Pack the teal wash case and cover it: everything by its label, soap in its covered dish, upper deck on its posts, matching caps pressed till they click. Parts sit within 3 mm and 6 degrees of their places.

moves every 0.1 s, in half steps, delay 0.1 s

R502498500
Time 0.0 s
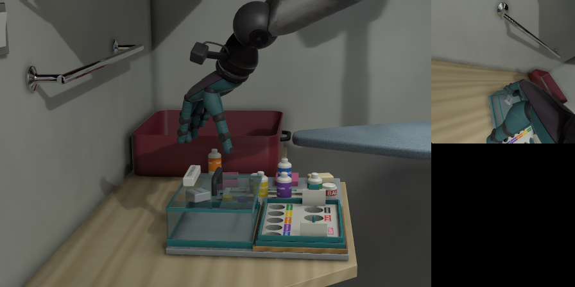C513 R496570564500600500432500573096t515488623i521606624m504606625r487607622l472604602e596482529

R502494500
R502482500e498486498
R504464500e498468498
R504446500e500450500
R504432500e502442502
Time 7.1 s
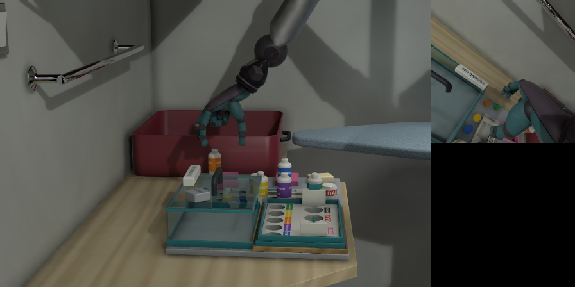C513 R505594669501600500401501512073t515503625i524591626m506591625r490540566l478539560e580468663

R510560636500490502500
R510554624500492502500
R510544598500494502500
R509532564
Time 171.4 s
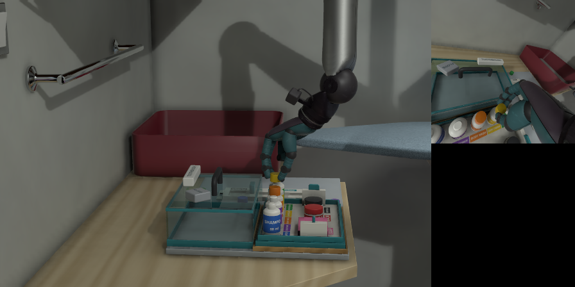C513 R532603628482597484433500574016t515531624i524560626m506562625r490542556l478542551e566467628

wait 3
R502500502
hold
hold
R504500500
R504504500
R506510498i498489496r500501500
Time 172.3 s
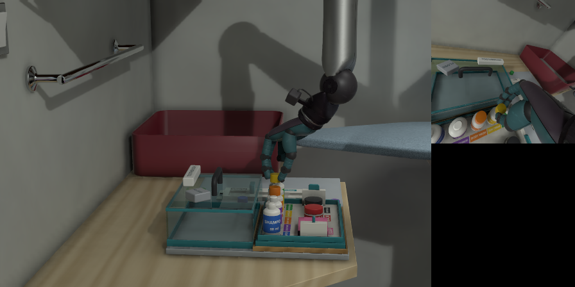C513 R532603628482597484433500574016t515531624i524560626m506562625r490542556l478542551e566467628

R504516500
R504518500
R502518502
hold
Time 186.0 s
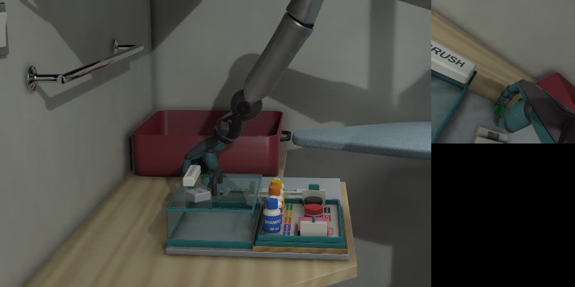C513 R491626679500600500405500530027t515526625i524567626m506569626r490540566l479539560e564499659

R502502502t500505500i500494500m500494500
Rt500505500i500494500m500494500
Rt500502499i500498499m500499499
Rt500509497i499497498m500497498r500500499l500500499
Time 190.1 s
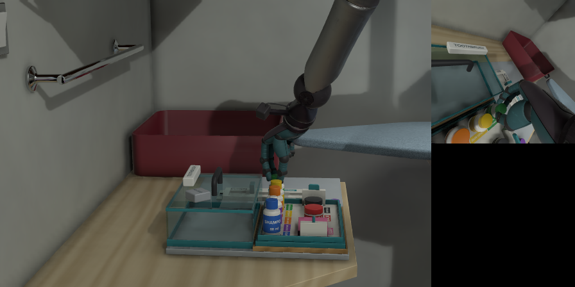C513 R533607639500600500454500589015t515531624i524560625m506563625r490543556l478542551e574485569

Rt501509498i499496499m500496499
R502498502t500499500i500499500m500499500
R502496502t500498500i500502500m500502500
R502492502t500496500i500504500m500504500
R504480502t500491500i501512500m500511500r500499502l500499501
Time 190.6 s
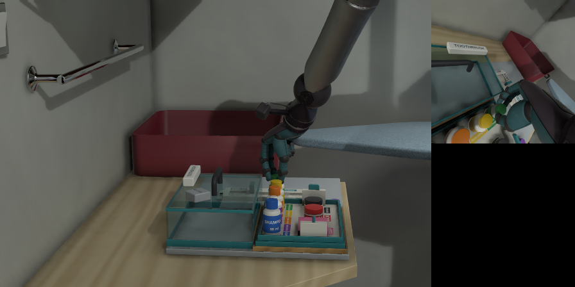C513 R533607639500600500454500589019t515529625i525562626m506564625r490543556l478542551e574485569

R506464502500498500500t500488500i500514500m500512500r500497503l501498505
R518454505500492500500t500492500i499510500m500508500r500498506l500499504
R537452512500484500500r500499504l501498504
R559472523500474500500l500499505e484418593
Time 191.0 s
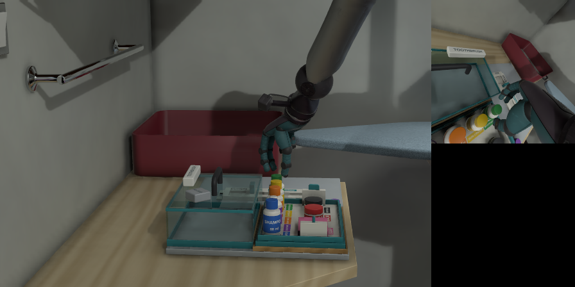C513 R535602639500600500452500588042t515519625i524575626m506576626r490540560l478540555e575481570

R577494530502464500500m501499500r500500502e468432626
R588520532500456500500r500500502e452466640
R591538530500452500500r500500502e444502639
R593552530498452500500r500500502e438542627
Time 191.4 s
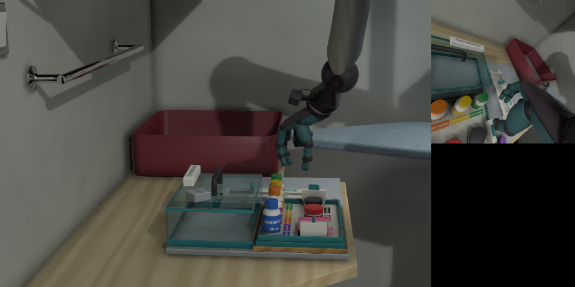C513 R546601645501600502436499577042t515518625i524575626m507575625r490541563l478539559e571469587

R593564528498452500500r500500502
R591574528496454500500r500500502
R587578524496458502500
R569570519496468502500r500500501
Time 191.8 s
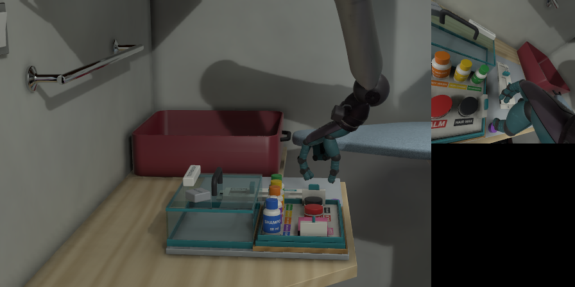C513 R561612649501600501418500557042t515518625i524575626m507575625r490540565l478539559e561479606

R547554512498478502500
R524532507
hold
hold
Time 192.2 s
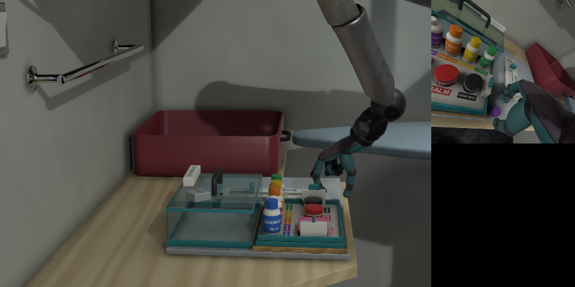C513 R568620651500600500411500547042t515518625i524575626m507575625r490540566l478539559e555495614

R504502502
hold
hold
R502510502t500505500i500494500m500495500
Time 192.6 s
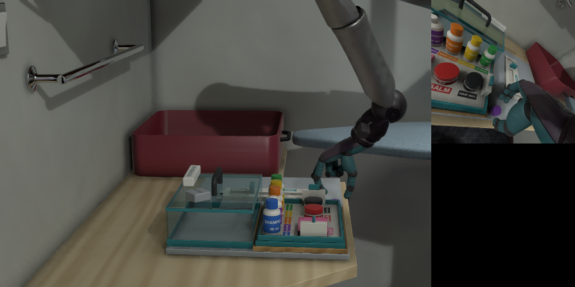C513 R568621651500600500411500546042t515518625i524575626m507575625r490540566l478539559e555496615

R502522502
R502530500t500505500i500494500m500494500
R502528500t500505500i500494500m500494500e496530498
R502520500t500505500i500494500m500494500e498524496
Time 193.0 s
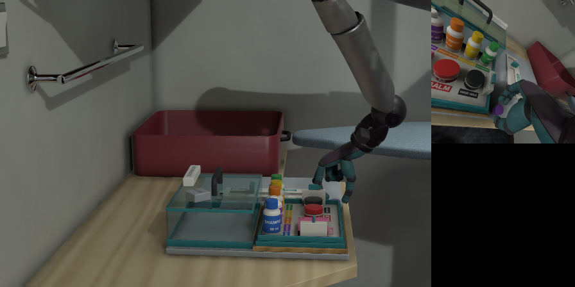C513 R568624651500600500411500546031t515523625i524569626m507569626r490540566l478539559e555499615

R502510500500500500500t500505500i500494500m500494500e500514496
Rt500505500i500494500m500494500e500506494
Rt500505500i500494500m500494500
Rt500500499i500494500m500499500
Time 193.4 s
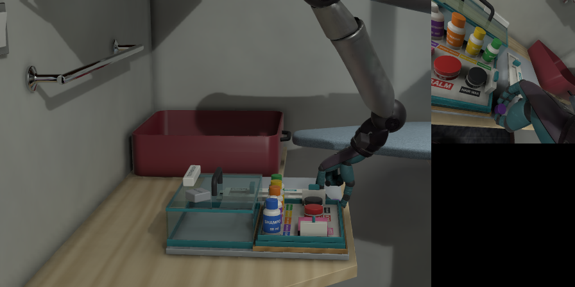C513 R568626651500600500411500546019t515528625i524562626m507562626r490540566l478539559e554502615

Rt500504499i500497499m500498499
Rt501512497i499496498m499495498r500500498l501501499
Rt502518495i499494497m499493497r500500497l501501497
Rt501514496i499495498m499494497
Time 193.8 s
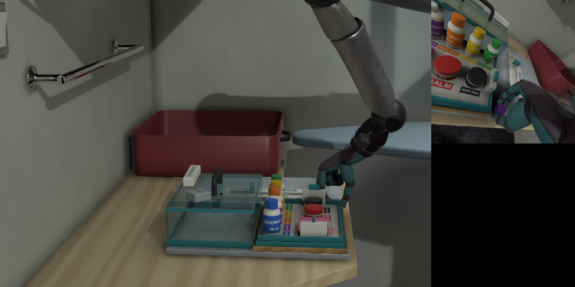C513 R568626651500600500411500546018t515528625i524560626m507561626r490540566l478539559e554502614

Ri499493498m500493497r500500497
R502488502r500500497l500500498
R502470502l500500498
R496442496500502500500r500500497l500501498
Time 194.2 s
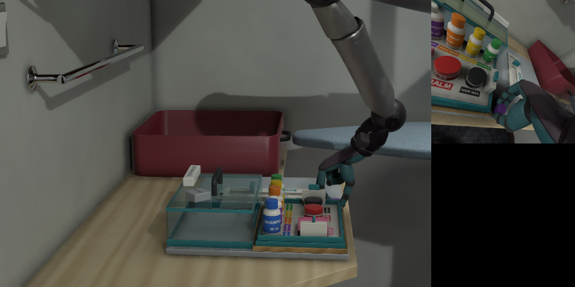C513 R568626651500600500411500546016t515530624i524560626m506561625r490540561l479540555e555502614

R487410485
R474392465500506500500r500501497l500501498
R457390446500508500500e559352431
R441406429500512500500e572360411
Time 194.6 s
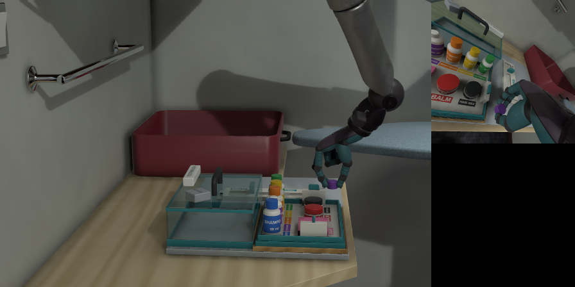C513 R566614649500600501412500548016t515530624i524560626m506561625r490541559l479541554e557487612

R428424413500514500500r499501498l500501498e579384396
R420444404498516500500e581414386
R415460396498518500500e579444378
R413476392498518500500e576476368
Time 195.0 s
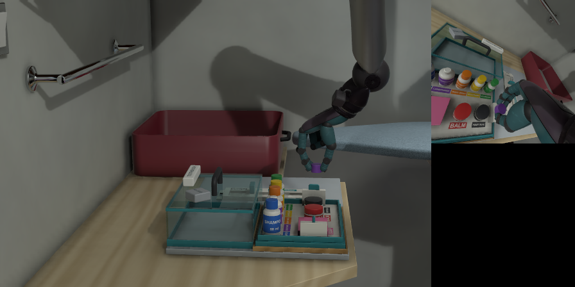C513 R553600635500600501416500555016t515530624i524560626m506561625r490542556l478542551e569467596

R411490390500518500500e574508358
R411504390500518500500e573540348
R415516392500516500500e577574342
R428522405498514500500
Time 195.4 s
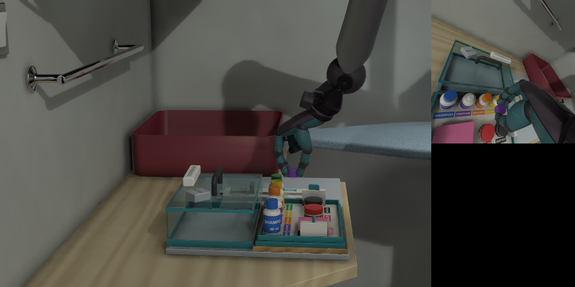C513 R539599618501600501423500563016t515530624i524560626m506561625r490542556l478542551e581466574

R447526428498510502500
R468522455
R485514479
hold
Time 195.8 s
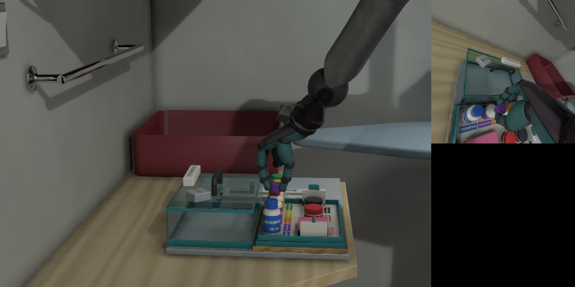C513 R530603606500600500426500568016t515530624i524560626m506561625r490542556l478542551e590479556

hold
R500500502
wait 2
R500500502
R500504502
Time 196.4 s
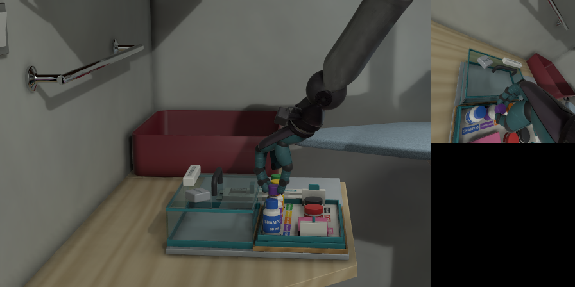C513 R529603606500600500426500568016t515530624i524560626m506561625r490542556l478542551e591481554

R500510502
R502516502
R502518502
R502518502
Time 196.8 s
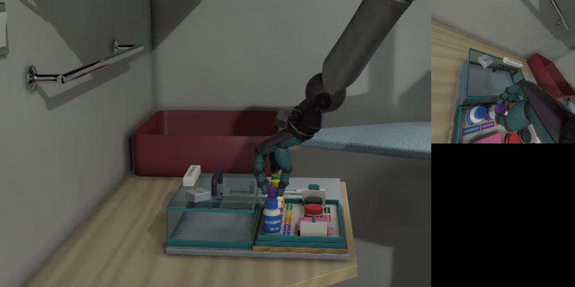C513 R529605606500600500426500568016t515530624i524560626m506561625r490542556l478542551e590482555

hold
hold
hold
hold
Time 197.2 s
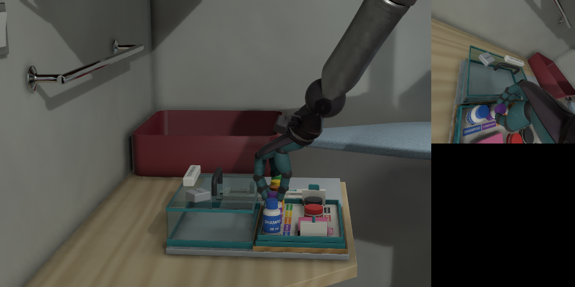C513 R529607606500600500426500568016t515530624i524560626m506561625r490542556l478542551e589484555

Rt501510498i498494498m500495498r500501500
Rt500503499i499498499m500498499
R502496500t500499500i500501500m500501500r500499500
R502492500t500497500i501503500m500503500r500499500
R502482502t500496500i501505500m500505500
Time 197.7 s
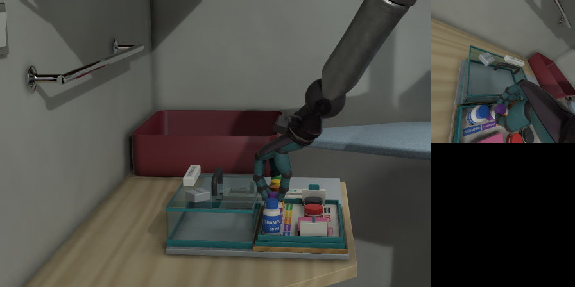C513 R529607606500600500426500568018t515528624i524561625m507561625r490542556l478542551e589484555

R504470502t500494500i500510500m500509500r500500503l500498504
R504464502t500497500i499507500m500506500r500499504l500499503
R504466502t500499500r500499507l501498506
R502474502t500501500l500500503
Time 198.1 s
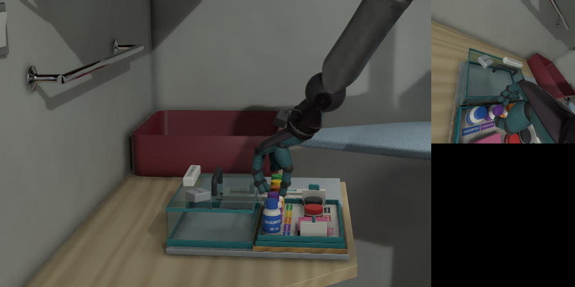C513 R529604606500600500426500568031t515523624i524569626m507569625r490541559l478540554e590481555

R502486502r500500504l500500503
Rt500501500r500500502l500500502
Rr500500502
Rr500500502
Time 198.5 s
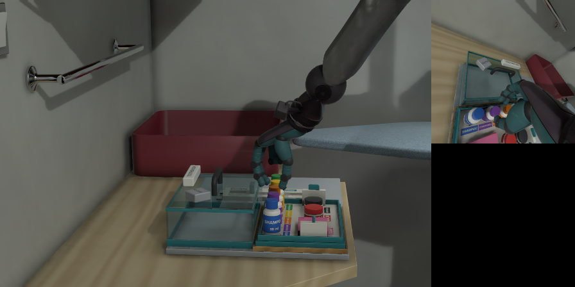C513 R529601606500600500426500568031t515524624i524570626m507570625r490540564l478540558e592479555

Rl501500501
R502496500500498500500t500505500i500495500m500495500l501499501
R502494498500492500500
R502492496500482500500t500505500i500494500m500495500
R502490494500470500500t500504500i500494500m500495500
R502490492500460500500t500504500i500494500m500495500
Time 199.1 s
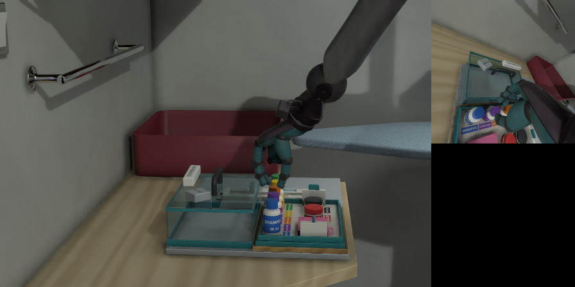C513 R529600606500600500424500565021t515529624i524565626m507565625r490540566l479539559e591476557

R499492488500454500500t500504500i500494500m500495500
R499494486500452500500t500504500i500494500m500494500
R499494484498452500500t500504500m500495500
R499496484498452500500t500504500
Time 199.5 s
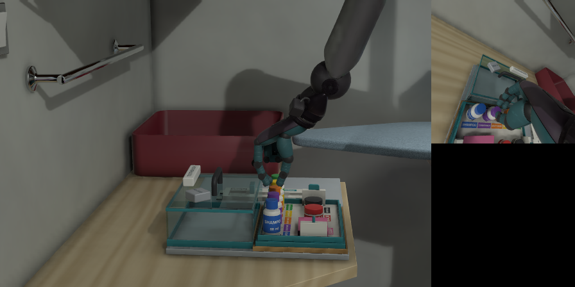C513 R529599604501600501411500545010t515533624i524558626m507559626r490540566l479539559e583467571

R499496484498452500500t500502499i500498499m500498499
R499498486498452502500t500507497i499496498m499496498r500500499l500500499
R499496486498452502500t500502499i500499499m500499499r500499500l500500501
R501498486498450500500t500506499i500498499m500497499r500500499l500500499
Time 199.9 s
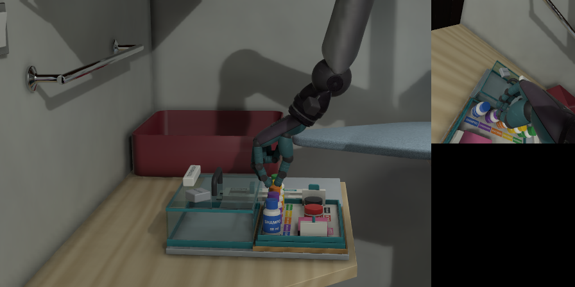C513 R528599601500600501402500520002t516538623i523554625m506555625r490540566l479539559e577463584

R501500486500450500500t501509498i499496499m500496499r500500497l501500498
R501500486500452500500t501514495i498493498m499493497
R501500486498452500500t501511496i499495498m499495498r500500497l501501497
R501500488498452500500t500495502i501503501m500504502r500500502l500500502
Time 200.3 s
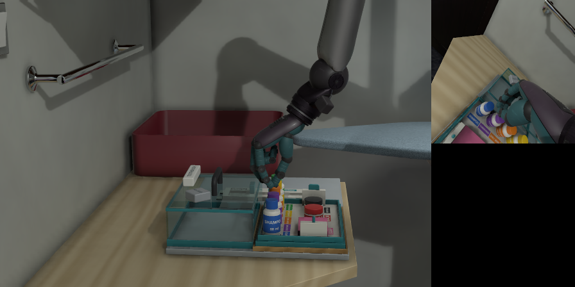C513 R528599599500600501400500492000t515543622i523552624m506551624r490540563l479539557e573462595

R501502488498452500500r500500502l500500502e483504563
R499504488500452500500t500495502e485506559
R501506486500454500500r500500502l500500501
R502508490500460500500l500500501
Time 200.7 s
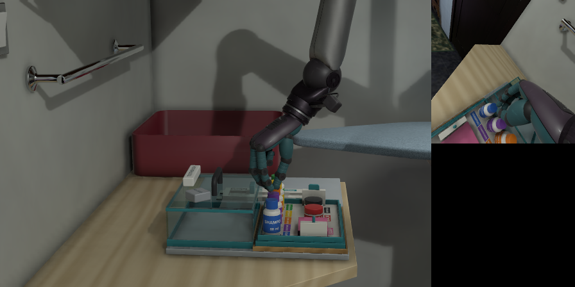C513 R528600597500600500406500466000t515539624i524555625m506555625r490540565l479539559e570462605

R502508492498468500500
R502506496498480500500
hold
R502502500500496500500
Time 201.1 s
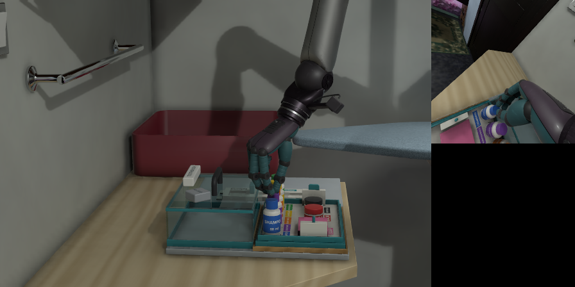C513 R528601595500600500414500448002t515538624i524555625m506555626r490540566l479539559e568463613

R502500500
hold
hold
R504512500
R504526500
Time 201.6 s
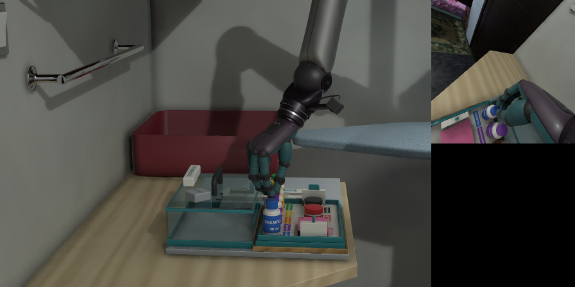C513 R528601595500600500415501447002t515538624i524555625m506555626r490540566l479539560e568464614

R504534500
R502534502
R506530504500500500500
R506524504i500502501
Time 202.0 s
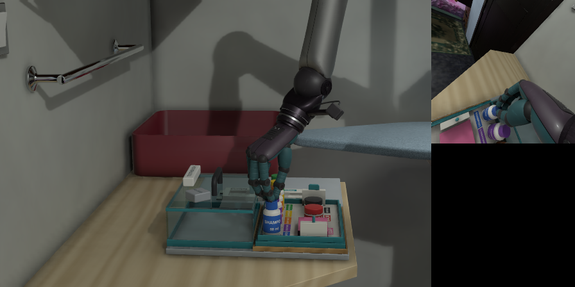C513 R527604594500600500415500447001t515537625i524553625m506554625r490540566l479539560e566466613

R506498506i500504501m501503501
R509474514t500503499m501504501
R512470547i501504501m501504501
R516474581t500501500m500501501
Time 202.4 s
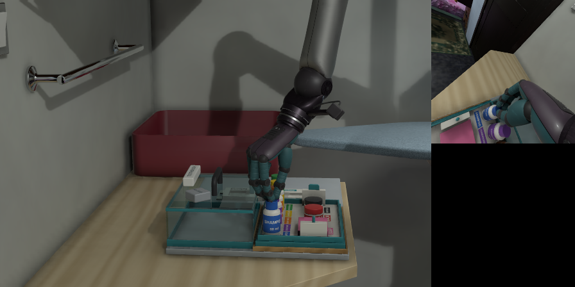C513 R528604595500600500415500447002t515538624i523555625m507555625r490540566l479539560e567466614

R516488577i500499500m500499500
R512502549t500499500
R507516518
R504528506e482528495
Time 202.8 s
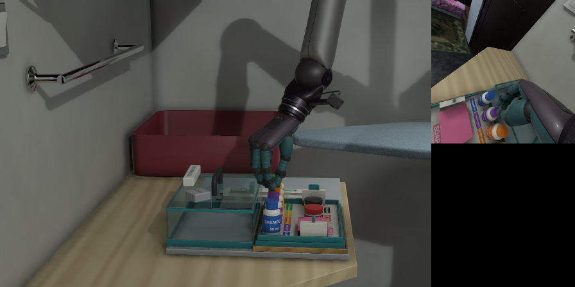C513 R529601606500600500415500447002t515539624i524556625m507556626r490540566l479539560e568463623

R502534502e477534489
R502534502e480534491
R504530504e484528493
R506522504m500502501
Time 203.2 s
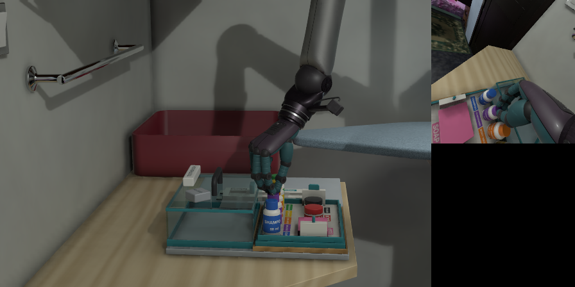C513 R529604606499600500415499447002t515537624i523553624m507554624r490540566l479539560e566466622

R506498506i501504501m500502501
R507472512t501506498i500501500m500499500r500501499l500500499
R510470546t501509497i500499500m500497499r500500497l501500497
R514474577t501508497i499497499
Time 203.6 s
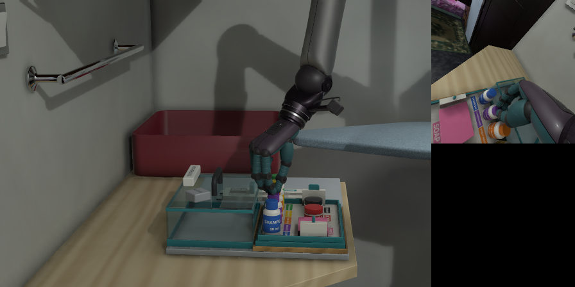C513 R529604606500600500415500447002t515537624i523554624m506554625r490540566l479539560e567466623

R515490575t501506498r500500497
R510502548m499498499r500500497l501500497
R505516518t500504499r500500497
R502528504t500503499r500500497
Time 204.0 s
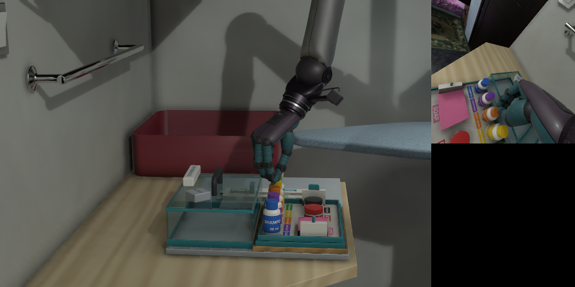C513 R531601617500600500415500447000t516543622i523553624m506552624r490540563l479539556e569463631

R504534502m500499499r500500497l500500498
R504534502t500495502i501502501m501503501r499501504l500500503
R506528504i501504502r499500506l499500506
R504522504t500499501i500502501m500501501r500501505l500500505
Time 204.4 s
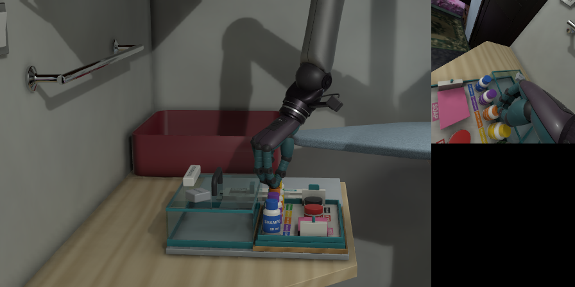C513 R531604617500600500415499447000t515543622i523553624m506552623r490540560l479539554e567466631

R504498502t500504499i499500500m500498500r500501499l500501499
R504472510r500500497
R510470546i500499500r500500497e523472529
R514474579t500495502i501501501m500503501r500500502l500499503e524480551
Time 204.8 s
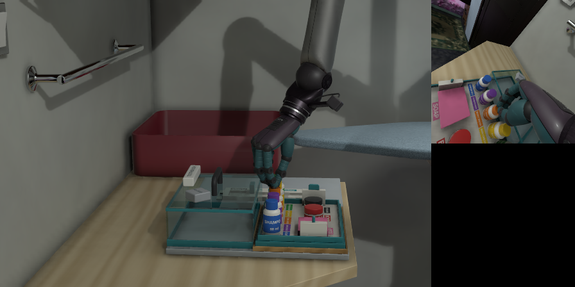C513 R531604617500600500415500447000t515544623i522554624m506553624r490541563l479540557e568466632

R517490575i501501501r500500502l500499503e514494547
R512502547e503506532
R505516518r500500502e493516514
R502528506t500499500e484528505
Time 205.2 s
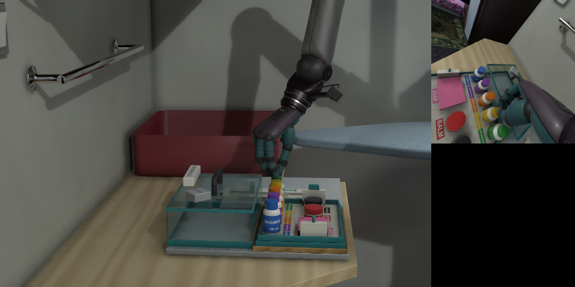C513 R533601628500600500415500447001t515539624i523555625m506555625r490540564l478539559e571463639

R502534502
R502534502
R506530502
R506524504i501502501
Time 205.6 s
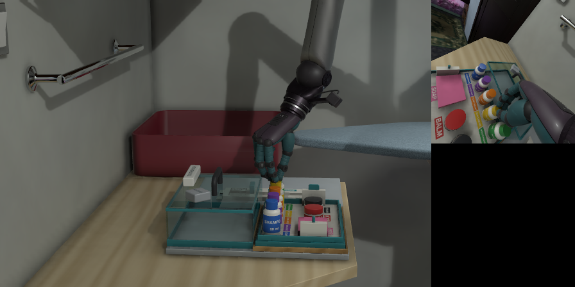C513 R532604628499600500415499447002t515537625i523553625m506555625r490540566l478539559e569466639

R506498504i501503501
R507474512i501504501
R510470546t501503499i501504501m500502501
R512474580t500501500
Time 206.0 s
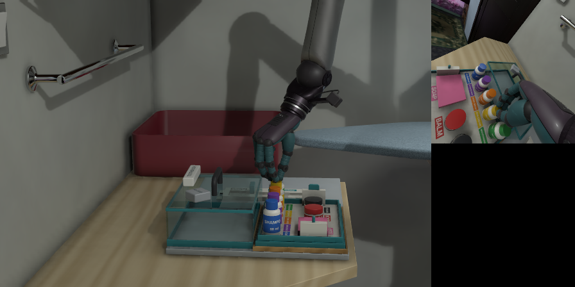C513 R533604628500600500415500447002t515538624i524555625m506555625r490540566l478539559e570466640

R513488575i500499500m500499500
R508502550m500499500
R505518518
R504528504
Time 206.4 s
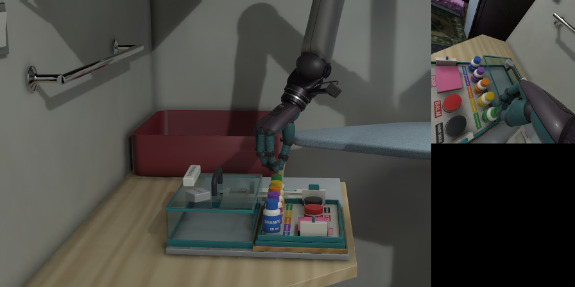C513 R534601639500600500415500447002t515539624i524556625m506555625r490540566l478539559e573464646

R502534500
R502534502
R504530502
R506524504i500502501m500502501
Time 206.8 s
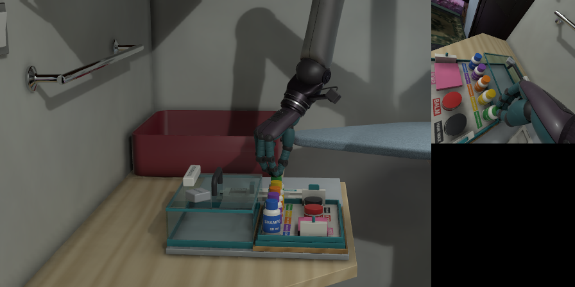C513 R534604639499600500415499447001t515537625i524554625m506554625r490540566l478539559e571467647

R506498504
R506474504m500503501
R504468504t501502499i500503501m500503501
hold
